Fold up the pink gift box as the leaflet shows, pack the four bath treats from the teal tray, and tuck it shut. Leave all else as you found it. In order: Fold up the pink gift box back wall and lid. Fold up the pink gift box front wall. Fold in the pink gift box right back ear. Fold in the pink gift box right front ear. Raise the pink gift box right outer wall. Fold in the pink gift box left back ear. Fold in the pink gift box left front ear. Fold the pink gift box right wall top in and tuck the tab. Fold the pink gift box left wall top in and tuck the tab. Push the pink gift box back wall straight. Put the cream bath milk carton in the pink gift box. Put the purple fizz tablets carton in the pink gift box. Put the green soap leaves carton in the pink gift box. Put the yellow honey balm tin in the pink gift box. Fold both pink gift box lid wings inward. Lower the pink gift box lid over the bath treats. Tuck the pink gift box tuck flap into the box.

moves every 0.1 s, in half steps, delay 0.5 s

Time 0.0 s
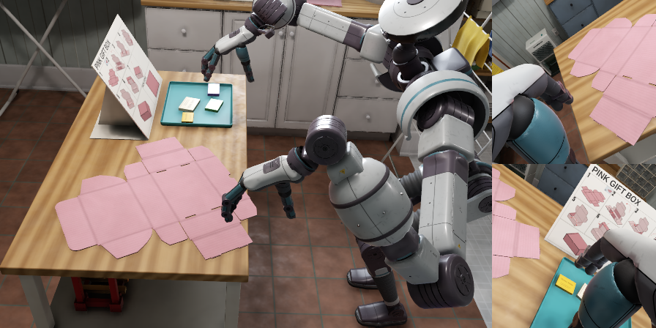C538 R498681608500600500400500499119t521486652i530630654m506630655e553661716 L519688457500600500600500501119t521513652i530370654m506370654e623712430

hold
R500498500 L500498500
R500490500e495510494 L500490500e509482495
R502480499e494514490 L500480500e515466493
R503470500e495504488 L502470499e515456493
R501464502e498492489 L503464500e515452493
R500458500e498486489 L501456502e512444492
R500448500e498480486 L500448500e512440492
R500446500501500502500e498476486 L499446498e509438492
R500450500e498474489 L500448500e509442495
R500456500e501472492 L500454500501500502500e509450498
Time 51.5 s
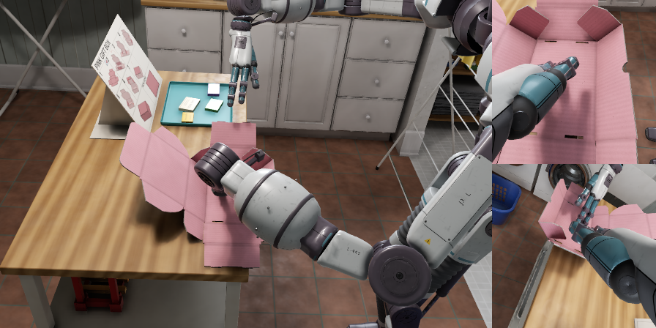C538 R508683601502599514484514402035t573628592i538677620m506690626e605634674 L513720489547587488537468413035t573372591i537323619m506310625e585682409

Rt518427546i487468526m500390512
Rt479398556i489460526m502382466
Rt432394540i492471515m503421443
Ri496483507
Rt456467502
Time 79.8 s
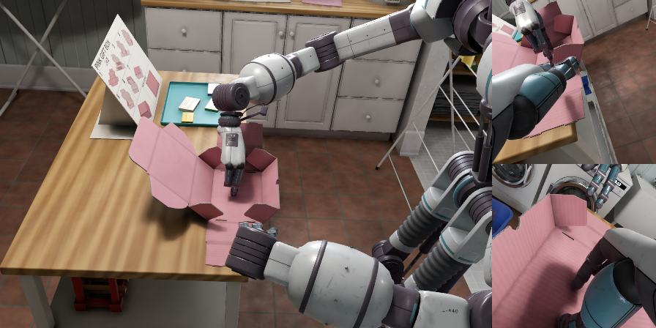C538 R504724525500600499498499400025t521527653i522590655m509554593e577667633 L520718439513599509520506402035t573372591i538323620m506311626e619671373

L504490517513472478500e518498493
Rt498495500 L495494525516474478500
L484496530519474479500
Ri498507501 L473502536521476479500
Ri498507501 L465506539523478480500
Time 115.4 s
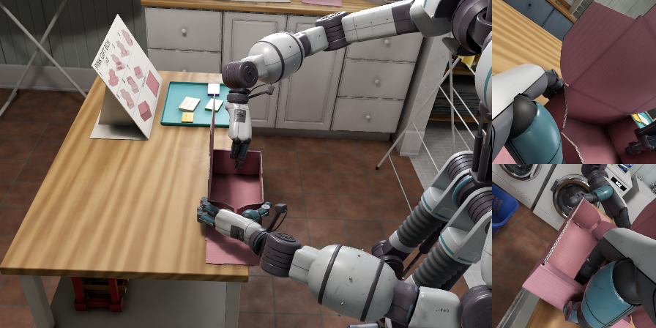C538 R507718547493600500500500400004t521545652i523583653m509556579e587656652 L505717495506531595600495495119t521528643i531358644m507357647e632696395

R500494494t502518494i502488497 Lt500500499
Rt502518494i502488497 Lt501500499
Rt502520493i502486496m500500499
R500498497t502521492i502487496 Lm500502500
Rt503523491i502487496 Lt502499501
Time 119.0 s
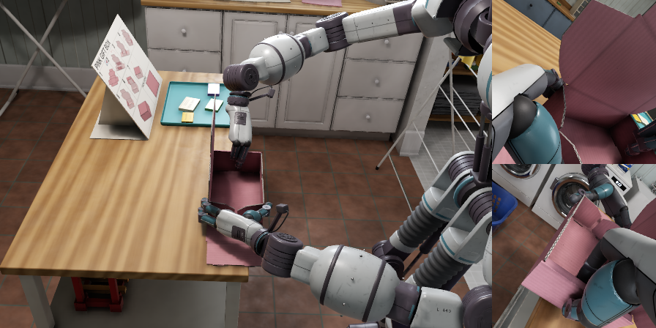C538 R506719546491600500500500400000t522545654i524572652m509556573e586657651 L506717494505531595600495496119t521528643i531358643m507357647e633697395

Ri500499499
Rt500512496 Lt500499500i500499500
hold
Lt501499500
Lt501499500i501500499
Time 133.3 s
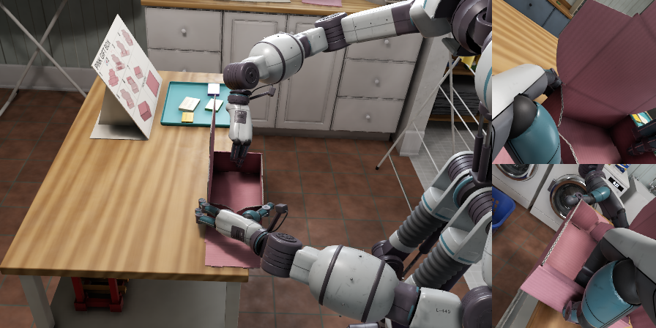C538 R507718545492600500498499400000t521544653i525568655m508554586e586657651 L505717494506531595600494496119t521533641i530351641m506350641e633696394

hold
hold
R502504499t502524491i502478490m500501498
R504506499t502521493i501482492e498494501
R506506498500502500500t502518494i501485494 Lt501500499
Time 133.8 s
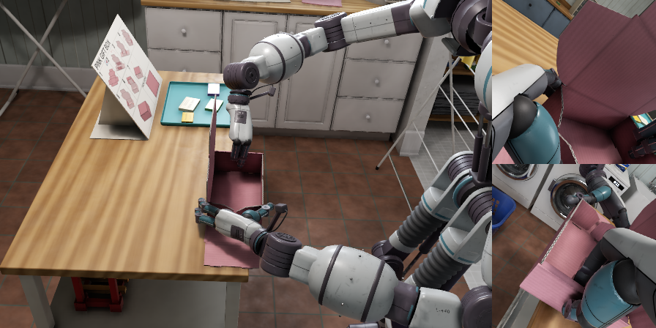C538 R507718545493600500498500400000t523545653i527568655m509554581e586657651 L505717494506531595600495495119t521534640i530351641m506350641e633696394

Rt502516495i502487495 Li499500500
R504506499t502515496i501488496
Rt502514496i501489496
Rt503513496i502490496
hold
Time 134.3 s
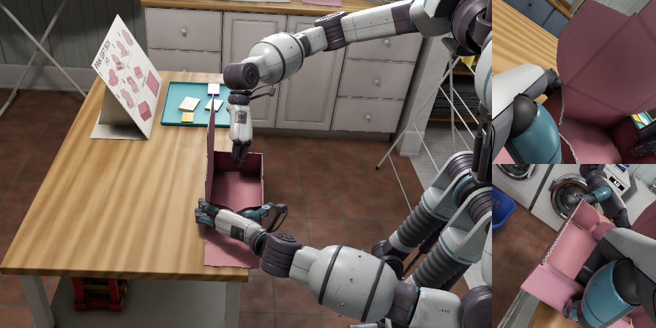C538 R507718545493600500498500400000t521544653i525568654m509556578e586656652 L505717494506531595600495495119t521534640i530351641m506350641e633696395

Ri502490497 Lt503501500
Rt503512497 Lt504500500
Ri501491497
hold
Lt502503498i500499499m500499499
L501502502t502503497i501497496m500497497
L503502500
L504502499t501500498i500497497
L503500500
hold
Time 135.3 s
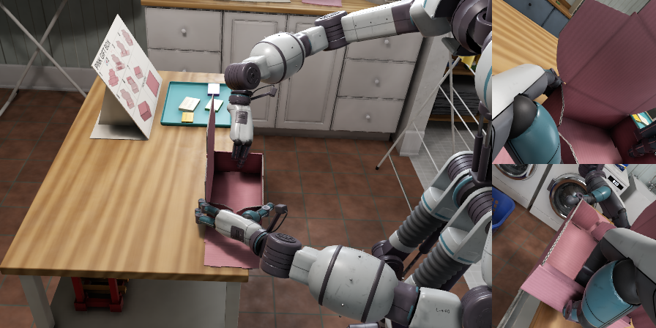C538 R508718545493600500497500400000t521544653i525568655m509556578e586656652 L505717494506531595600495495119t522534640i530350640m506350641e633696395

Lt500496502m500501500
Lt500494505i500502501m500502501
hold
Ri501492497
Lt501497502i500502501
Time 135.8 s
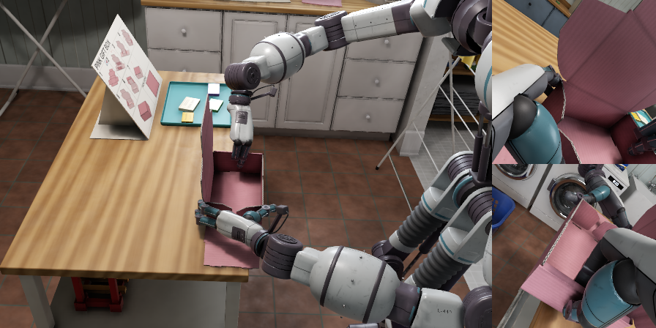C538 R508718545493600500497500400000t521544653i525568655m509556578e586656652 L506717494506531595600494495119t522540634i530346636m506347639e633696394

hold
L500502497
L499502493
L499502490i500502501
L499500490
hold
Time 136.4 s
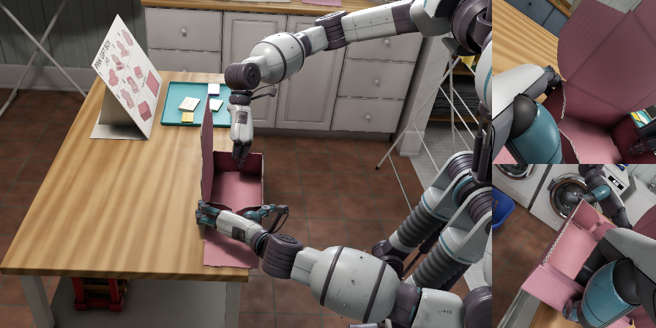C538 R508718545493600500497500400000t521544653i525569654m509556578e586656652 L506717494507531595600494495119t521537637i530347636m506349639e633696394

Lt500498501
L500502500t500497502
hold
Lt500499501
hold
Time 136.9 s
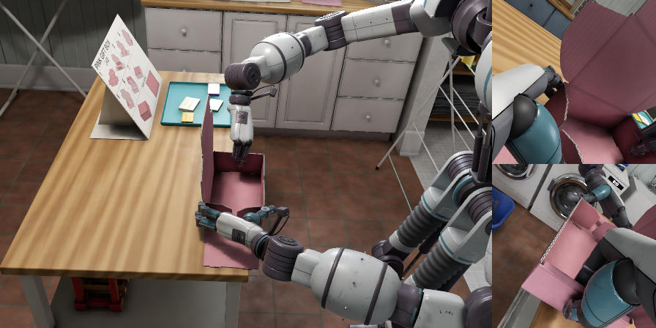C538 R508718545493600500497500400000t521545653i524569655m509556578e586656652 L506717492506531595600494495119t522535638i530349637m506349639e634696394

R500506500
R500512500t503512496i502490497
R500518497
R500522497502502499500
R500528497
R500526497
R500528497t501513497i501490497 Lt499500500
R502532499
R502536499 Li500501501
R500538500 Lt500499500i500500501
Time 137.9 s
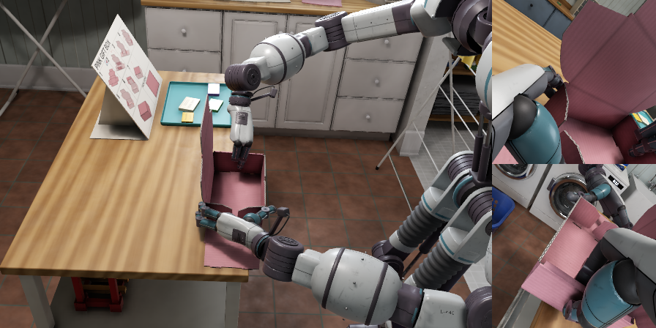C538 R508719544493600500496500400000t522544653i525568654m509556577e586657651 L506717492506531595600494496119t522534639i530349637m506349639e634696394

R501540502
R501540502 Lt500503498i500499500m499498499
hold
hold
R501528502t501508498i501497499m500500503
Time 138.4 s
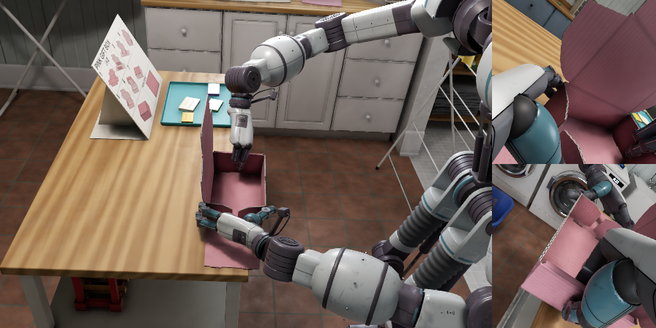C538 R508720543492600500496500400000t521541654i525565654m509556575e586657651 L506717491506531595600494496119t521534639i530349637m506349639e634696394

R501520502t500501500i500500501m500500501
R503510500t500499500i500501500
R503502500
R501492502t501500499i500501499
R501484502i500502500m500500502
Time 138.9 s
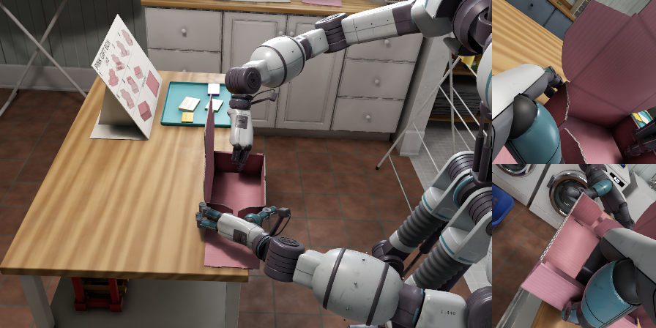C538 R508721543492600501496501400000t521541654i525565654m509556574e586657650 L507718492506531595600494496119t521537637i530348637m505347639e634696394

R500478503498498501500t501497499i499507500m500499503
R500480503t500494499i498513500m500499505
R500482503t500492499i498515500m500497509
R501484502t500492500i498513501m500499508
R501492502t500494500i499510501m500500510
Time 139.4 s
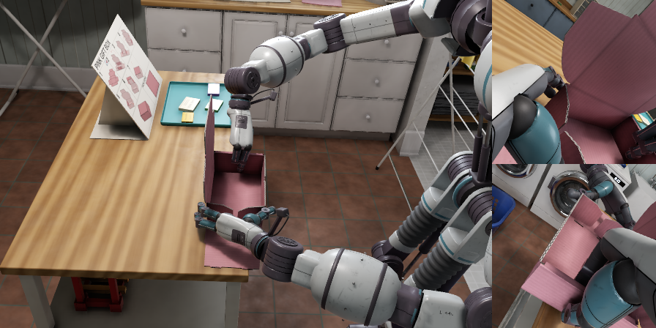C538 R508720543493600501497500400003t521538654i525567654m509556575e586657651 L506717491506531595600494496119t521537637i530348637m505347638e634696393

hold
Rm500500506
R500502500m500500503
R500496500t500503500i500497500m500500503 Lt500502497i500498498m500498498
R500470500t500507500i500493500 L502504499t501505496i500494495m500494495
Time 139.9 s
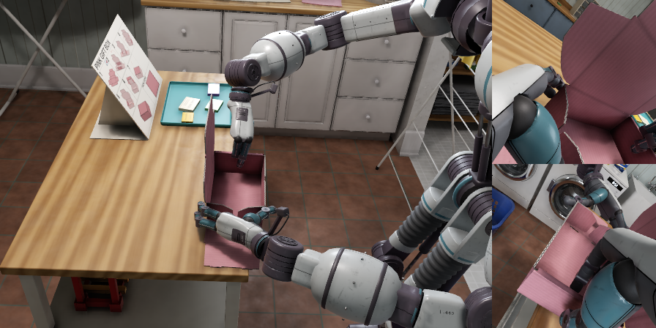C538 R508714544492600500497500400019t522530653i523584655m509554584e586655652 L506717492506531595600495496119t521537637i530348637m505347638e634696393

R500442497t500510500i501490500 L503506497t501507494i500493493m500493493
R499434480500502500500t500511500i501494500e480474499 Lt500506495
R499450459t500503500i501494500 L503506497
R499484438t500503500i500496500 L503506497
R501520428i500496499 L503506492500502500500
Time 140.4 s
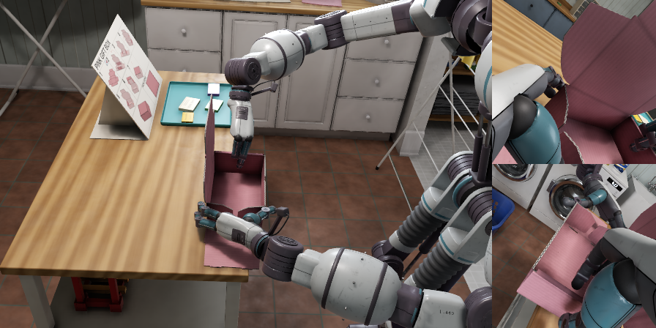C538 R508713544493600500497500400021t522529653i523587655m509554592e586654652 L506717492506531595600494496119t521538636i530347636m505346637e634696393

R501554441t501510498i502489497m500500497 L503500473501504504500
R500576463500500500500t500501500i500499500m500501500 L508488451501504510500
R501584480t500503499i500497499m499500500 L515474434499502511500
R502574487t499497501i499505501m500500502 L522460425501502510500
R502558493 L524450418499504511500
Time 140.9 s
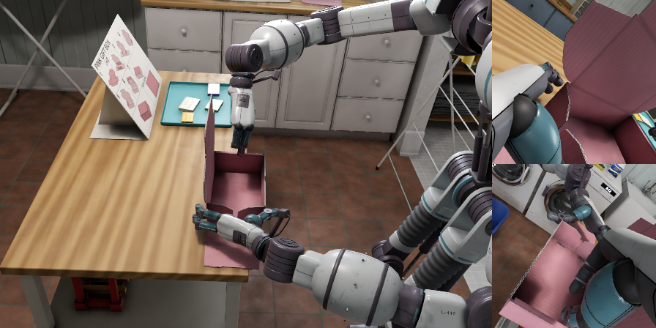C538 R508701534493600500497500400007t522538653i524577655m509554593e578653647 L507718491506531595600494495119t521545630i530340630m505340631e635696394

R502544499e505512496 L527452418496506511500
R501534502i500501501 L526458430489512515500
R501530502 L525468441483518520500
R501526502 L523478453479520521500
L520488462476520521500
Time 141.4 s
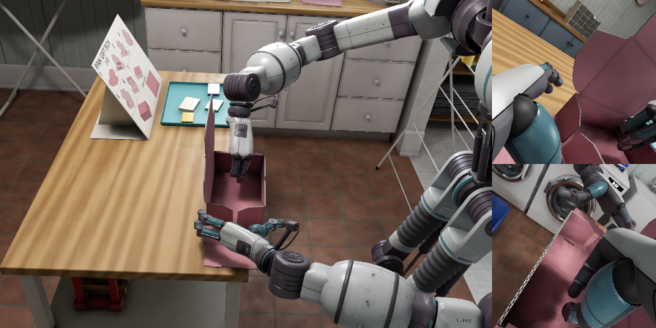C538 R508720526493600500497500400001t522542653i524573654m508554593e579662640 L510711475506531595600503493119t521545630i530340630m505340631e643693388

Ri499502501 L517488467476520521500
Ri499503501 L515486468477520522500e498470470
L515486468477518522500
Rt500502500i499504501 L515486468476518521500
L518486469476520521500
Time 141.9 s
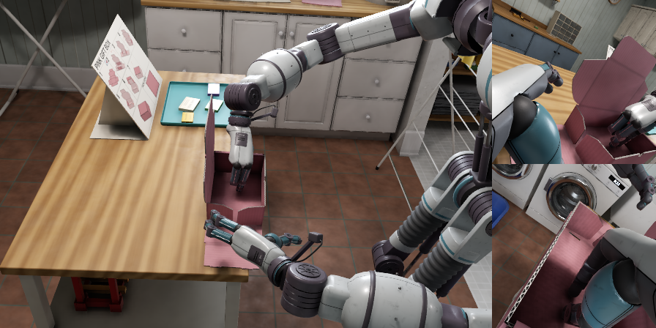C538 R508724526492600500496499400004t521540653i524574655m509554593e579663640 L518703459511546588596518479119t521545630i530340630m505340631e647685379

Ri499505501 L518484469476520521500
L518486471476518521500
R500528503i499505501 L519486470476518521500
Ri499505501 L519486470476518521500
L518488469476520521500
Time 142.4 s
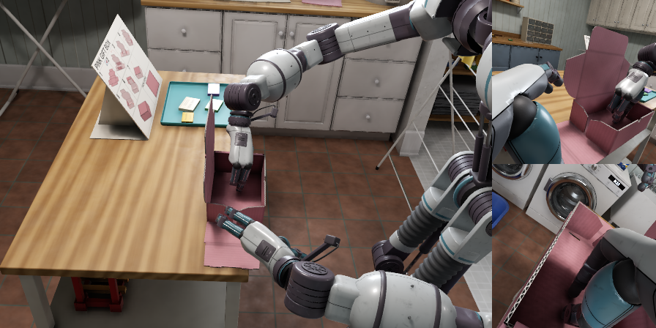C538 R508724526492600500496499400004t521540653i524573655m509554593e579663640 L524700449512567573586530458119t521545630i530340630m505340631e648677371

Ri499506501 L518488471476520521500
Rt501502499 L516490473479518518500
L508492482486510512500
hold
Ri499505501
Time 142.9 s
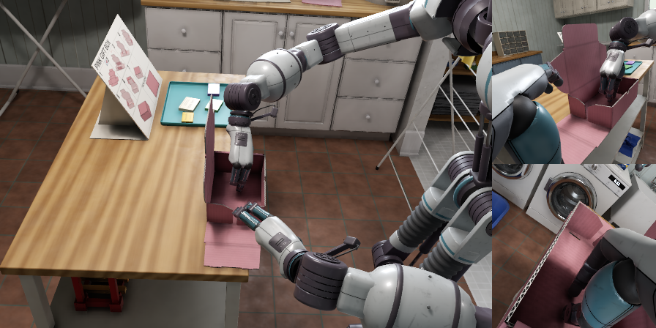C538 R508724526492600500497500400003t521541653i524574655m509554593e579663640 L530697440507584554570535437119t521545630i530340630m505340631e650668365

Rt501505499i500499500m500500499
Rt501509498i501494498m500499496
Rt502514497i502489497
Rt502515496i502488497m500500496 L494502500
Ri501493498m500500496
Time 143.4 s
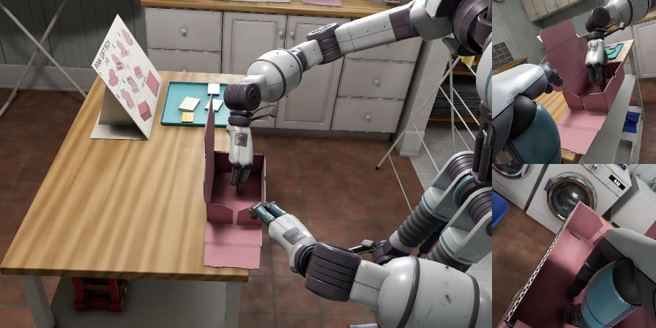C538 R508724526492600500497499400004t521540653i524575654m509554593e579663640 L533695435501591542559533426119t521545630i530340630m505340631e652664362

Rt500496501i498510503m500501504 L493502498
Rt500494502
Rt500493502m500500503
Rt500494502i499508503m500500502
Ri499508503m500500501 Lt506496503i500499500
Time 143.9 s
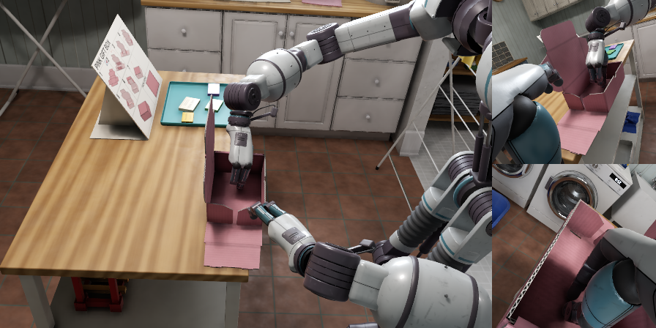C538 R508724527492600501496501400000t522545652i526564651m509554588e579663640 L533695436502591542559533426119t521545630i530340630m505340631e652664362

Ri499509503 Lt541471514i502496499m501495501
R501526502i498511502 Lt574431508i505488494m501484501
Rt500495501i498512502 Lt577393485i506487492m501476497
Ri498512503 Lt537374457i505491494m500479494
Ri498512503 L497502500t486390450i503496497m500491497
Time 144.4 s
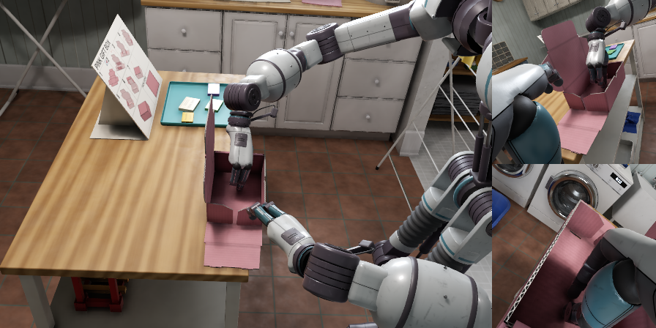C538 R508724526492600501496501400000t521541653i525570653m509554592e578663639 L532695435502591542559533426119t521545630i530340630m505340631e652664362

Lt467433469i501497497
Rt500495502i498513503 Li501497497m500498499
Ri498514503 Lt483492500
L503528503504504505500t491496500
Rt500494502i498514503 L516572510507510515500
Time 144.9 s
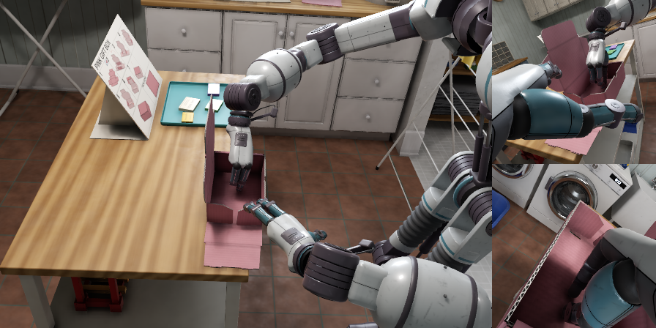C538 R508724526492600500497500400001t521541653i524572654m509554593e579663640 L532695435502591542559533426080t611420612i537326622m506313627e652664362

Ri498514503 L526604515511512519500t498499500
Rt500493501i498514503 L527612516511512522500
Ri498514503 L526612517511514522500e537570564
L526612520513514524500e527566564
Rt499493501i497515503 L524612522513514524500
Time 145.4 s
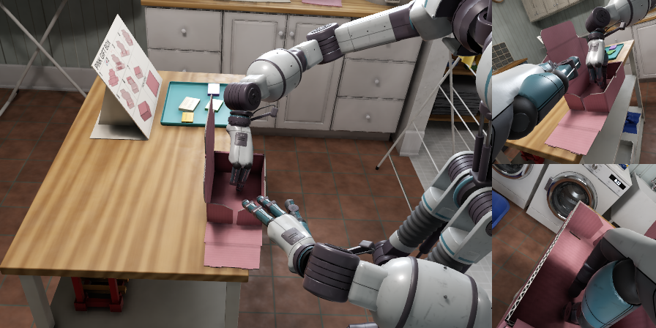C538 R508724526492600500497500400002t522542653i524574654m509554593e579663640 L533699436500590544556536426036t574372591i538323619m506310626e655670366

Ri497516502 L524612524511514522500
L515604527511512519500
L503598531512508514500
Rt500495500i498516502 L492592536509506508500
Rt500495501 L483584539508502503500
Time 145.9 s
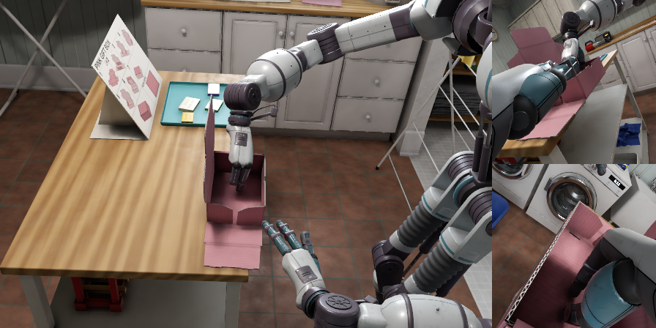C538 R508724526492600499497499400004t521540654i524573655m509554593e579663640 L541728441487582555537556426035t573372592i538323619m506310626e664690384

Rt500496501 L469564532507500502500
L455538521e446516526
L443516510500500500500e441504511
L437506504e440502507
Rt500496501 L448494501
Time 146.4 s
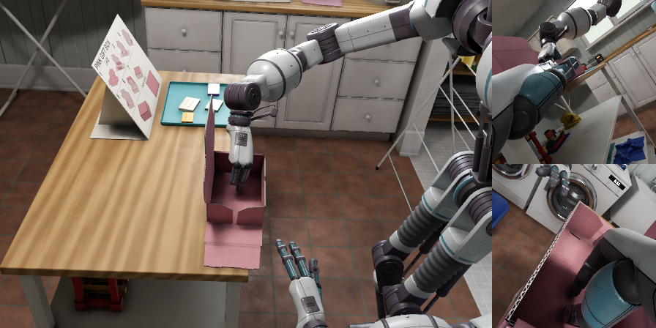C538 R508724526492600500497499400005t521539653i524575654m509554593e579663640 L543754450480573566521569430035t573372592i538323619m506310626e660703402

L461476497495500497500
L476458494490500498500
Ri497514503 L489446491489500496500
Rt500497501 L494442484486500496500
L490442479483500496500
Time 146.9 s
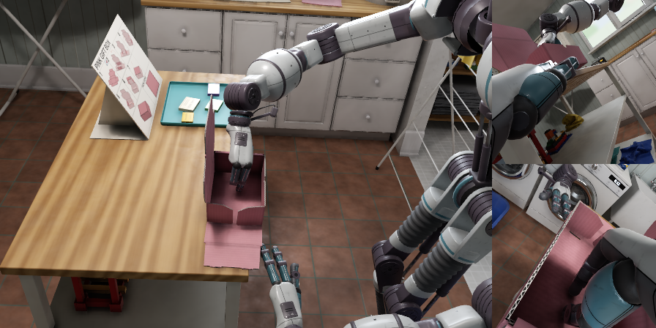C538 R508724526492600500497500400005t521540653i524576654m509554593e579663640 L530761454479570568520571433035t573372592i538323619m506310626e645706407

L480448477485502495500m499497496
L466454479488508495500m499496495
L457456481490512495500m499495494
Rt500498501 L453458485492512497500
L455458488490512498500e438470480
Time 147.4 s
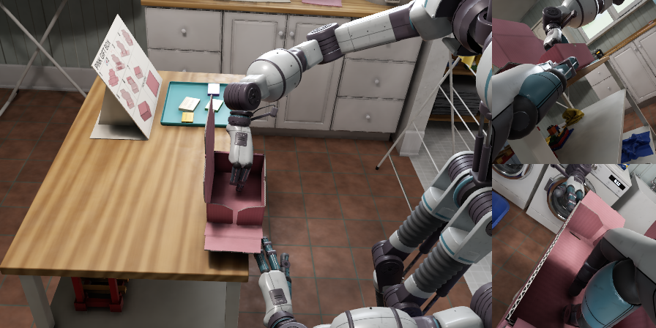C538 R508724526492600500497499400005t521540653i524575655m509554593e579663640 L526748451482578560522562425034t573372592i538323619m507313629e646700397

L459456496490512498500e442470482
L461452504490512498500
L465452512490510498500
Rt500498500 L469450519490508498500
L474452525490506498500
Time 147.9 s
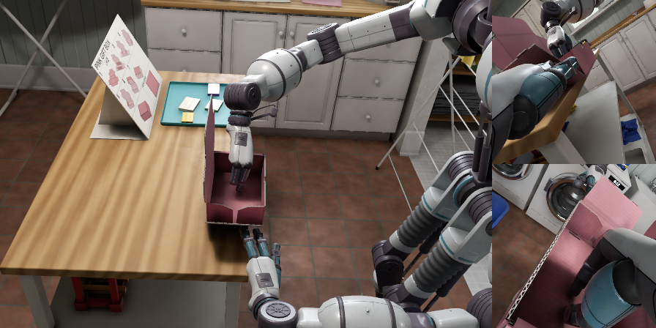C538 R508724526492600499497499400004t521540654i524576655m509554593e579663640 L517736446489585551518552417035t573372592i538323619m506311626e632692390

L480458535490504498500
Ri497514503 L486464542490504498500m500499499
L491474545490506498500
Ri498514503 L490484543492510499500m501500500
Rt501500500 L492492539489510499500m500500501
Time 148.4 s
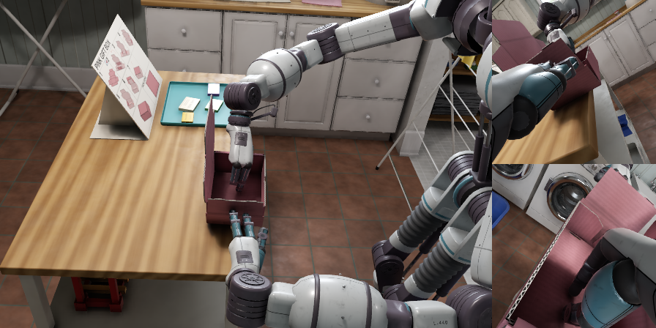C538 R508724526492600500497499400004t521540654i524576655m509554593e579663640 L509722449495590543510543411036t573372592i538323619m506310625e619686388

Rt500501500 L495492536482506500500m500501501
L498494534476502500500
Rt500502500i497516502 L498502528472502498500m501499498
L498506507485502497500m501500500
Rt501502499i498516501 L496506477510500499500
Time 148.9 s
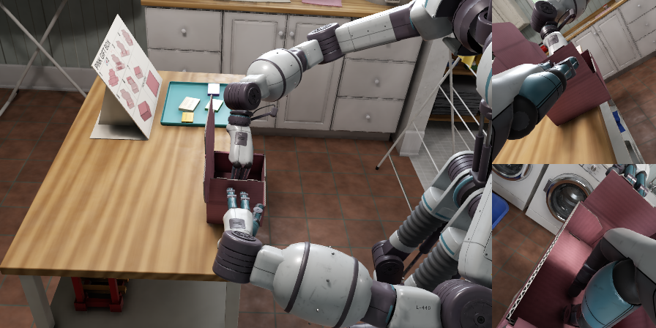C538 R508724526492600499497498400005t521539654i524575656m509554593e579663640 L507715459498594534505534406036t573372592i538323619m506309624e611684390

Rt501502499 L494512447527500500500
L495522430527500500500m501502503
Ri498513502 L495522427523500502500m501502502
L498514433520500501500m501502502
L500494442515498503500
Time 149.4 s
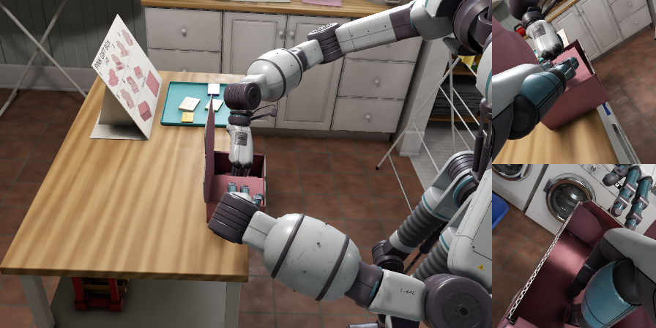C538 R508724526492600499497498400004t521540654i524576656m509554593e579663640 L507714464500598519504519402036t573372592i538323619m505309623e607682389

Ri498512503 L505470448513496502500
Rt501502500 L506452452510494502500m499499499
L508446454510494502500e523482469
L508444451511494501500e523480469
Rt500499500 L508440448513494502500e522482473
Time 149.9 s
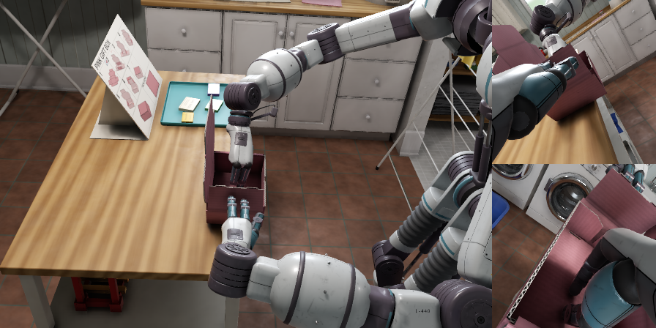C538 R508724526492600499497499400005t521540653i524577655m509554593e579663640 L507716449498591541503541409035t573372592i538323619m507311627e614684387

L503452458510496502500e516486481
L500480479
hold
L496504501
Rt500499501
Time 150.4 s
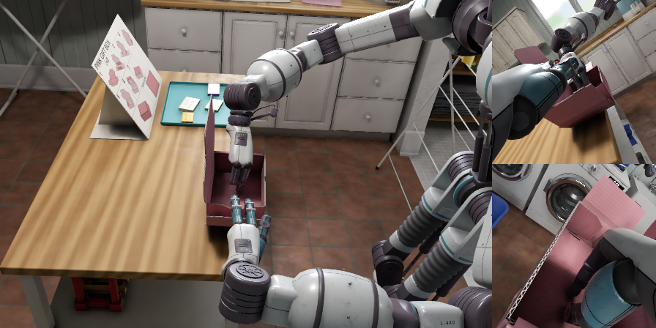C538 R508724526492600499497498400003t522542653i524575655m509554593e579663640 L509702436493586550507550414035t573372592i538323619m506311626e621679379

hold
hold
L496504498
hold
Rt499498500
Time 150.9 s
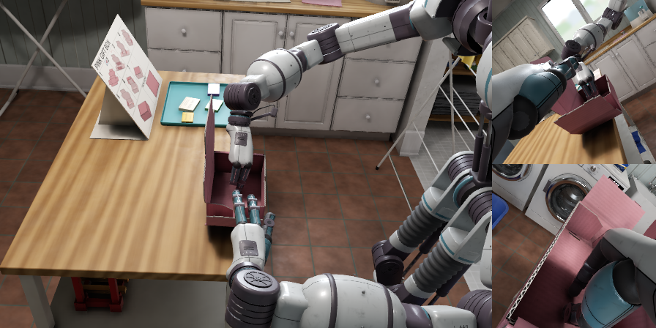C538 R508724526492600498497498400003t522541653i524575655m509554593e579663640 L510697432492585553507553416035t573372592i538323619m506311626e621678378

hold
Rt499497500
Ri498514502 Li500500501
Lt511507504i497506507m500509508
Lt527536523i491520520m499555529
Lt519572545i487531525m500612511
Rt500498501 Lt481602557i488539525m502618465
Lt430603541i492528515m503577440
Lt431574518i497518508
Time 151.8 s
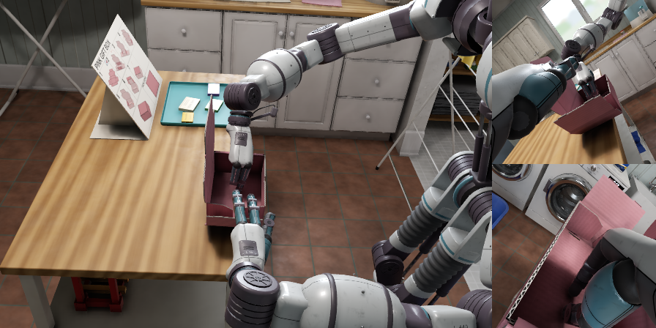C538 R508724526492600499497498400004t521541653i524575655m509554593e579663640 L510697432492585553507553416035t574373592i537323621m506312628e621678378

Lt459540501i499507503
Lt489518496m500501495
L496504501t492501499i499502500
L495512510504500502500t493494500i499505501
L493520519507500502500t494489501i499508502
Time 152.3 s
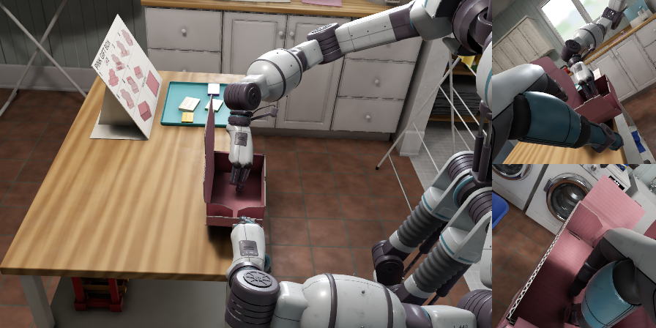C538 R508724526492600499497499400004t521541653i524576655m509554593e579663640 L510697432492585553507553416070t539497656i522369652m508445598e621678378

Rt500497501 L491524526510500502500t498490500i500509501
L490522528510500502500t499490500i500511501
L490522525508502501500t500490500i500511500
L490522525508502501500t500490500i500510500
Ri498513503 L490522525510500502500t500489500i500510500
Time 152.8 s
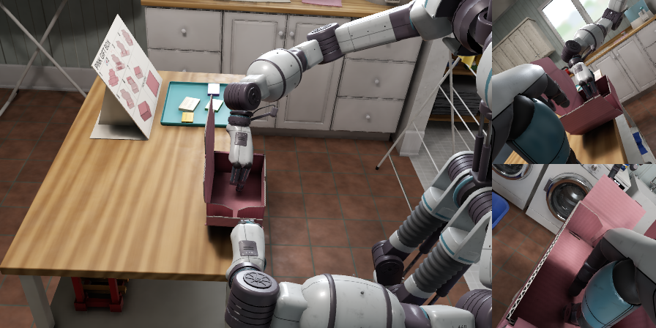C538 R508724526492600499497499400004t521541653i524576655m509554593e579663640 L510699434491583555507555417074t522505653i521375654m508446593e621680380

L491522526510500502500t500490500i500511500
L493522525510500502500t500491500i500511500
L491522526510500502500t500491500i500511500
Ri498514502 L491524526508500501500t501492500i501511500
Rt500497500 L490522525507500502500t500491500i501511500
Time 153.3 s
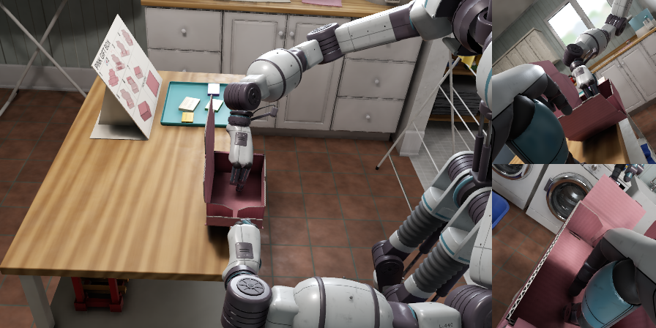C538 R508724526492600499497499400003t521541653i524576655m509554593e579663640 L508703442490578562505563422050t521489654i521392655m508446593e620686387

L490522525508500503500t500492500i500505500
L491520523510500502500t500497500i500504500
L495514515t500497500
Lt501496499i501507499m500500499
Lt500499500i500502500m501500500
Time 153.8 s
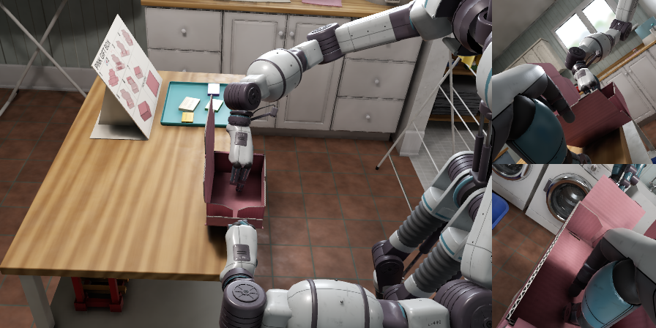C538 R508724526492600499497499400003t521541653i524575655m509554593e579663640 L506708449489572568503569428028t522476654i522409655m508446593e619691393

Ri498514502
Lt500501500m500500501
Ri498515502 Li500499500
hold
hold
